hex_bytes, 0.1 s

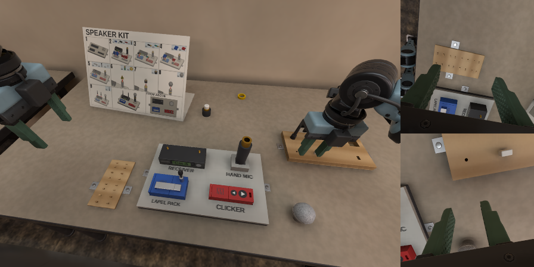R 302 381 273, 0 100 0, 100 0 -8, 35. L -319 269 252, 0 100 0, 13 0 99, 69. Base. Camera 482, 0 75 66, 100 0 0

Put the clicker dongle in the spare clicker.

8A78D683E7FE80381DAD78008008008008008005EF800800800
